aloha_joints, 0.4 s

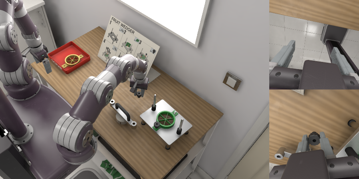R joints -20 78 12 47 0 42 -13, 556 -9 1000, 1 0 -100, 54 -84 0, 30. L joints 50 5 48 111 0 16 -49, 239 399 1155, 0 1 -100, 0 -100 -1, 94. Torso joints 980. Base. Camera -87 -612 2129, 44 44 -78, 71 -70 0
[0.866, 0.090, 0.835, 1.931, -0.005, 0.275, -0.862, 1.00, -0.346, 1.366, 0.215, 0.814, 0.002, 0.735, -0.221, 0.32, 0.980, 0.000, 0.000, 0.000]

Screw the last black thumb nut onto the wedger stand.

[0.866, 0.090, 0.835, 1.931, -0.005, 0.275, -0.862, 1.00, -0.218, 1.306, 0.169, 0.808, -0.001, 0.848, -1.010, 0.00, 0.980, 0.000, 0.000, 0.000]
